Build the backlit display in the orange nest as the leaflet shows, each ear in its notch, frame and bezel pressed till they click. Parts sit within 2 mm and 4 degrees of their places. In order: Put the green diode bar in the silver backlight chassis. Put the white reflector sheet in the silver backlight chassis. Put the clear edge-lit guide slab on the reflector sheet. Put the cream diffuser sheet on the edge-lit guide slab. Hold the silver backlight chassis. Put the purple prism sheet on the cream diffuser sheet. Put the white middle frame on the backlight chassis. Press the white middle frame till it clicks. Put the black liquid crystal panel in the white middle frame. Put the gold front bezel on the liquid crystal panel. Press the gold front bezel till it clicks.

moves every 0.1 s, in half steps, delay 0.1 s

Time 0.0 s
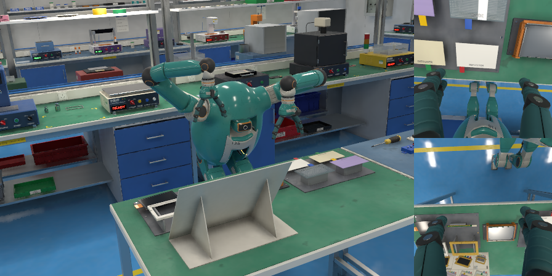C519 R495636717500600499590501544126t500425646i512574647m488574647e428592747 L584659713500600500410500456126t500575645i512426647m488426647e632609771

hold
B500499500
B502497499
B504493498
B506489497
B507485496
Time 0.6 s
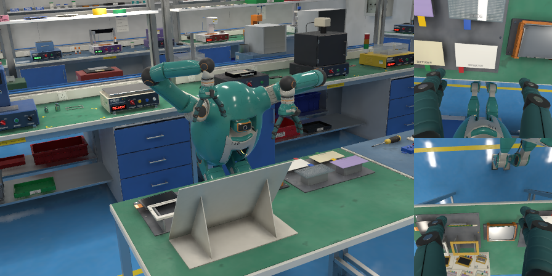C519 R494636716500600499590501544126t500425646i512574647m488574647e427592746 L583659712500600500410500456126t500575645i512426647m488426647e631609769

B508482495
B510479494
B512477493
B513474492
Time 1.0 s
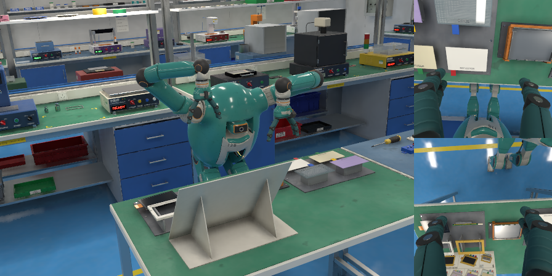C519 R487636710500600499590501543126t500425646i512574647m488574647e421592741 L577659705500600500409500457126t500575645i512426647m488426647e625609761

B514471492
B516468492
B517466491
B517465490
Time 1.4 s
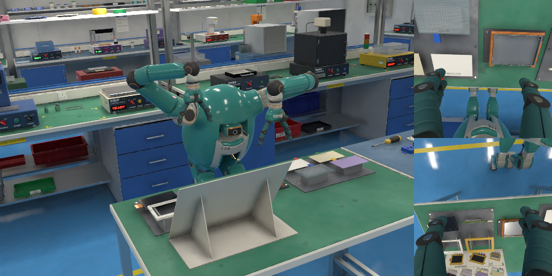C519 R476636700500600499591501541126t500425646i512574647m488574647e411592733 L565659693500600500409500460126t500575645i512426647m488426647e615609748

B518464489
B519462489
B519461489
B519461489
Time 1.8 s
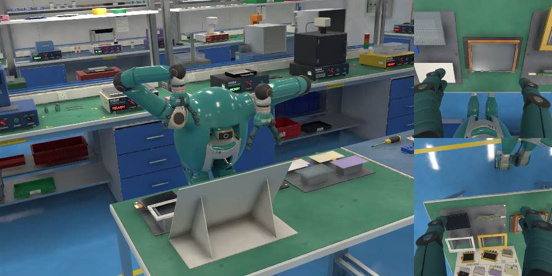C519 R460636686500600499593501537126t500425646i512574647m488574647e393592720 L549659675500600500407500463126t500575645i512426647m488426647e598609727

B520460489
B520460489
B519461489
B518462489
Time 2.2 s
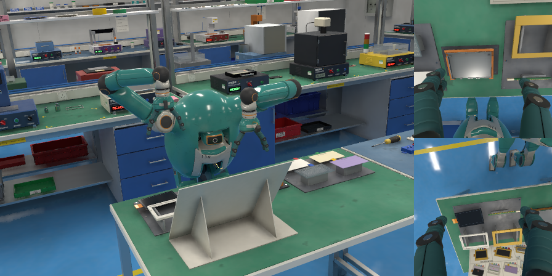C519 R445636675500600499594501535126t500425646i512574647m488574647e382592712 L534659662500600500406500466126t500575645i512426647m488426647e587609714

B518463489
B518464490
B517466490
B516468491
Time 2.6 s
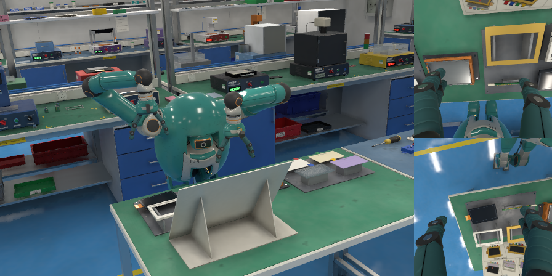C519 R427636662500600499595501531126t500425646i512574647m488574647e364592700 L516659645500600500405500469126t500575645i512426647m488426647e569609694

B515470492
B514473493
B512475493
B510478493
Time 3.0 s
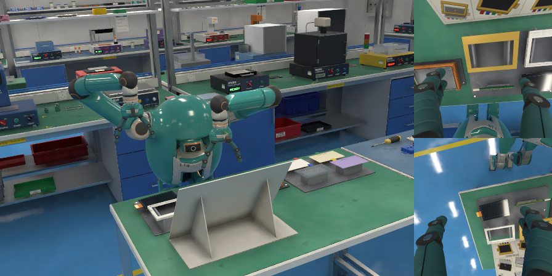C519 R416636654500600499596501529126t500425646i512574647m488574647e355592694 L504659636500600500404500471126t500575645i512426647m488426647e560609685

B509482494
B508485496
B506488497
B504492498
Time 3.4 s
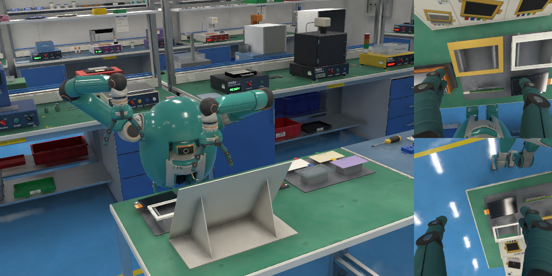C519 R408636649500600499596501528126t500425646i512574647m488574647e348592690 L495659629500600500404500473126t500575645i512426647m488426647e552609677

B502495499
hold
hold
hold
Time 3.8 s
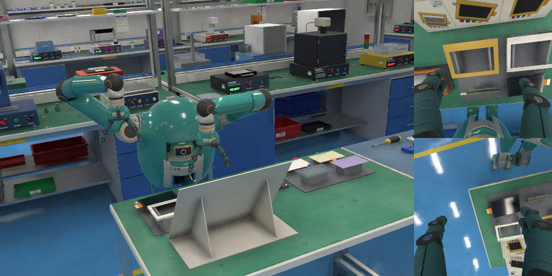C519 R405636647500600499596501527126t500425646i512574647m488574647e345592689 L493659627500600500404500473126t500575645i512426647m488426647e550609675

R500496500e502492506 L500496500
R499482503e510466524 L498480501e502510493
R499464503497500499500e518436542 L499462503497500499500e501510491
R501452502e526418548 L501452502e498498494
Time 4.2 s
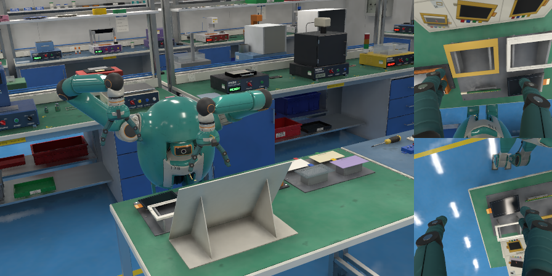C519 R405635647499600499596501527126t500425646i512574647m488574647e346589691 L493657627500600500404500473126t500575645i512426647m488426647e550609674

R502454499e530416545 L500454500e495486497
R501468497e531422536 L500470500e493490498
R501486496e530444526 L501490497503500501500e496506495
Re521472514 L501504497e498516494
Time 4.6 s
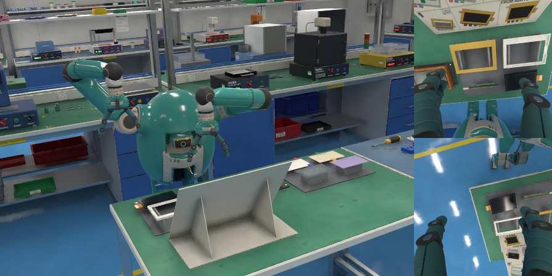C519 R405625647500600498596501527126t500425646i512574647m488574647e354569702 L493647627501600498404500473126t500575645i512426647m488426647e549608673

R499504498502500499500
R500498500500500500500 L500496500500500500500
hold
L500498500
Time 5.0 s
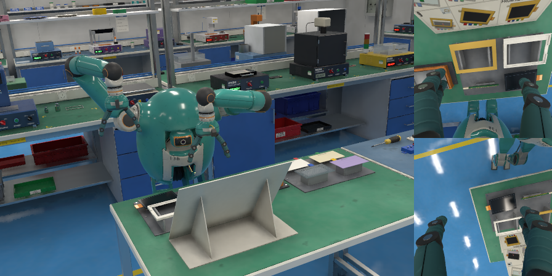C519 R405626647500600499596500527126t500425646i512574647m488574647e355569702 L493649627500600500404500473126t500575645i512426647m488426647e549610673

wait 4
R500500500
hold
hold
hold
L499500503t500499500i500501500m500501500
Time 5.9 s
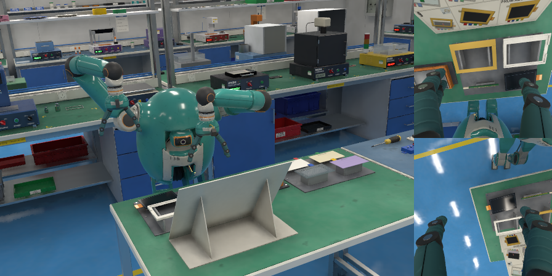C519 R406625647500600499596501527126t500425646i512574647m488574647e355569702 L493648627500600500404500473126t500575645i512426647m488426647e549610673

R494500500 L495504510500494500500t500491500i500509500m500509500
R486500502e482514496 L492510520500488500500t500488500i500512500m500512500e506490506
R476500504e465528489 L487516530500478500500t500489500i500511500m500511500e512482511
R466500505e453540484 L483520537500470500500t500491500i500511500m500511500e512488511
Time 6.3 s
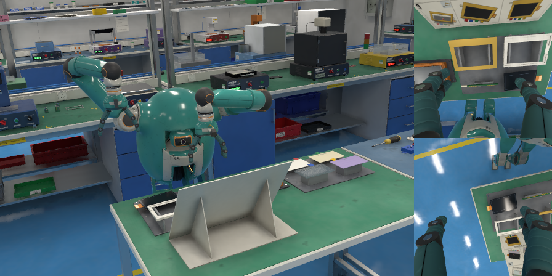C519 R404625647500600499596501527126t500425646i512574647m488574647e353570702 L492650630500600500406500467113t500566646i512436647m488436647e549609673

R455500504e446550484 L482524540500466500500t500493500i500511500m500511500
R447500505e447554492 L485524537500464500500t500494500i500511500m500511500
R441498507 L486524534502462499500t500494500i500511500m500511500
R439498507 L485522532502462499500t500494499i500511497m500511497
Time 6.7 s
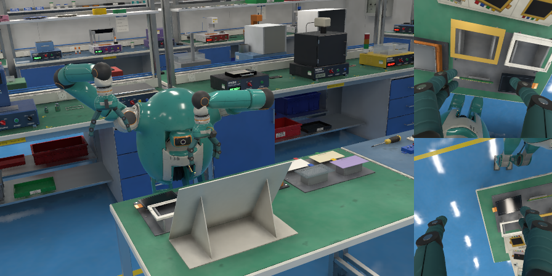C519 R394625648500600499596500527126t500425646i512574647m488574647e342580699 L488655638500600499417500444092t500557646i512448647m488448647e552608675

R437500508 L487522530500464500500t500493499i500511493m500511493
R437502506 L489524529500464500500t500492500i500512488m500512488
R437500506 L490524527500462500500t500491498i500512486m500512486
R437498508 L489524525501462502500t500491495i500511490m500511490
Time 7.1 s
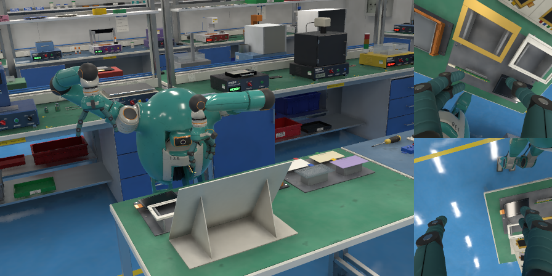C519 R379625649500600499596500527126t500425646i512574647m488574647e334588706 L485661645501600499439500421065t500547645i512465636m488465636e553609675

R437498508 L489524525501462502500t500491491i500511495m500511495
R437500506 L489524525500464500500t500490488i500510498m500510498
R437500506 L490524522502464499500t500489488i500513499m500513499
R437500506 L490526522502462499500t500490493i500511500m500511500
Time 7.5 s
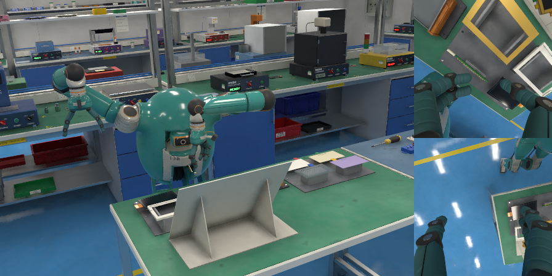C519 R367625651500600499596500527126t500425646i512574647m488574647e333588714 L483665650500600499459499409043t500536635i512476631m488476631e553610675

R439500506 L492528521500462500500t500493496i500505500m500505500
R439500506 L492528520500464500500t500494499i500503500m500503500
R439500507 L492530520500464500500t500495500
R437500506 L491532518500462500500t500492500
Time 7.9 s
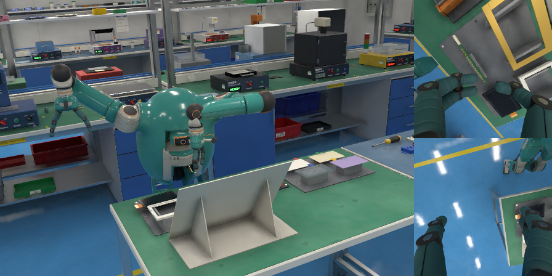C519 R353625652500600500596500527126t500425646i512574647m488574647e333589721 L481671654500600500486500401026t500527629i512484631m488484631e553611675

R437500506498500501500 L491534518500462500500i500501500m500501500
R439498506 L493536517500464500500t500494500
R441498507e495510510 L492540515500464500500t500495500
R445500506 L496542512500462500500t500496498i500504498m500504498
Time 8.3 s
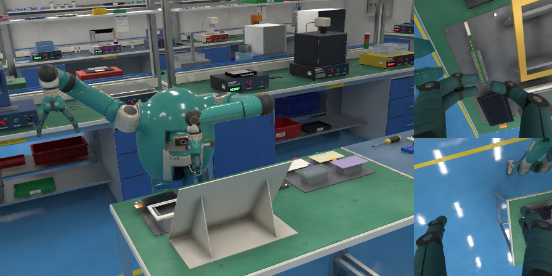C519 R340625653500600499596500527126t500425646i512574647m488574647e333590725 L479679658501600500514500401017t500519630i512485631m488485631e552614674

R453502505 L495546510500464500500t500497500i500501500m500501500
R463500504 L497548509500468500500t500497498i500503499m500503499
R473500502 L498542507501476502500t500500501i500498501m500498501
R482500502 L501530502501484502500
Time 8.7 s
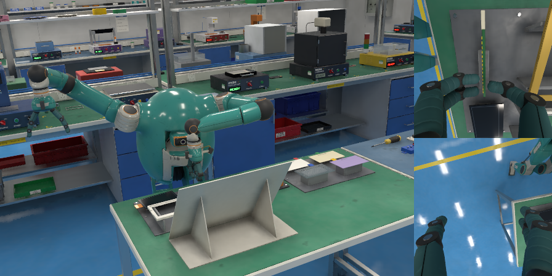C519 R331625654500600499596500527126t500425646i512574647m488574647e333591726 L478689660501600500538500408011t500515628i512487630m488487630e551618672

L500516500500492500500
hold
L500500500
L500500500500500500500
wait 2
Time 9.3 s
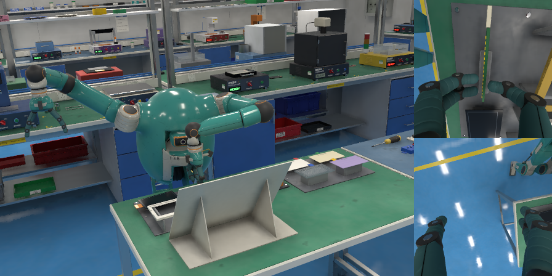C519 R329625655499600499596501528126t500425646i512574647m488574647e333591726 L479692660500600500543500410014t500516629i512485631m488485631e551621672

L509504501
L517512501
L515524501
L509532501
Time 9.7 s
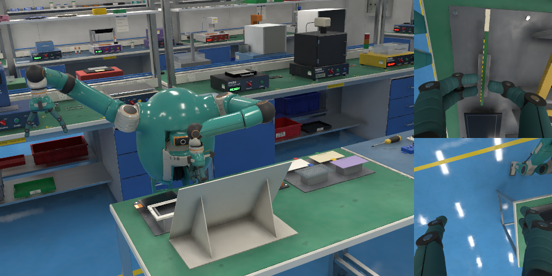C519 R329625655499600499596501527126t500425646i512574647m488574647e333591726 L481694660500600500543500410014t500516629i512485631m488485631e553622673

L503528501
L500518500
L499508498
hold
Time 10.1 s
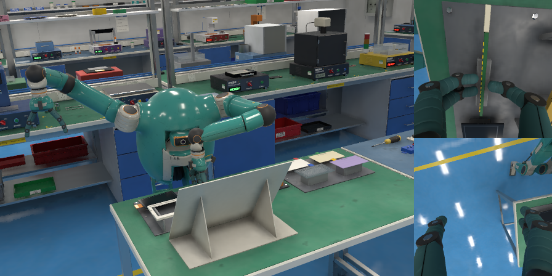C519 R329625655499600499596501527126t500425646i512574647m488574647e333591726 L481699660500600500543500410014t500516629i512485631m488485631e553625672

hold
Lt500495500i500504500m500504500
Li500505500m500505500
Lt500495500i500505500m500505500
Lt500496500i500505500m500505500
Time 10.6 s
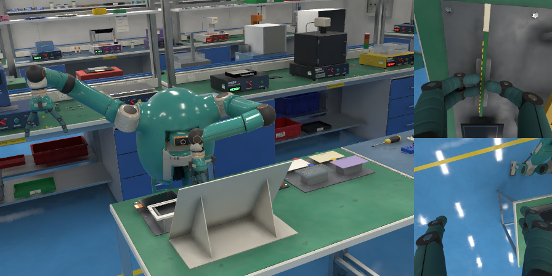C519 R329625655499600499596501527126t500425646i512574647m488574647e333591726 L481699660500600500543500410007t500512629i512488631m488488631e553625672

Lt500497500i500505500m500505500
Lt500497500i500505500m500505500
Lt500501500i500501500m500501500
Lt500499498i500501498m500501498
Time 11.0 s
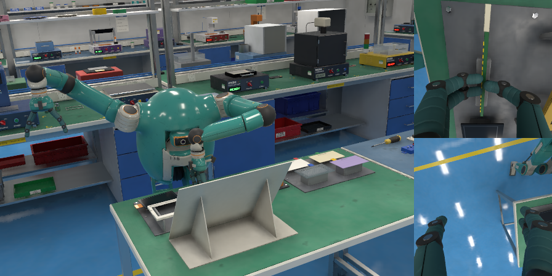C519 R329625655499600499596501527126t500425646i512574647m488574647e333591726 L481699660500600500543500410001t500510630i512492631m488492631e553625672

Lt500498497i500501498m500501498
Lt500496498i500502499m500502499
Lt500497499
L500498500
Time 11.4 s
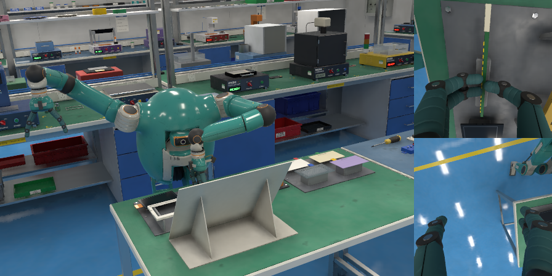C519 R329625655499600499596501527126t500425646i512574647m488574647e333591726 L481699660500600500543500410001t500510629i512492631m488492631e553625672

L500492500
L502482499t500497498
L511466501
L525456500
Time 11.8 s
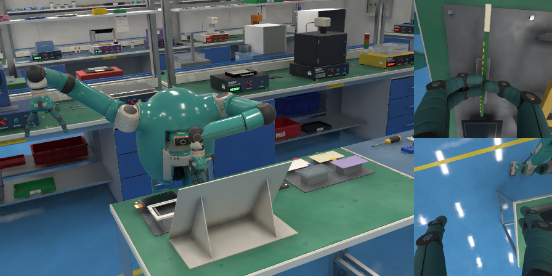C519 R329625655499600499596501527126t500425646i512574647m488574647e333591726 L482696660500600500543500410001t500510630i512492631m488492631e553624673

L557460500
L584466500
L599476501
L604484502e574480572
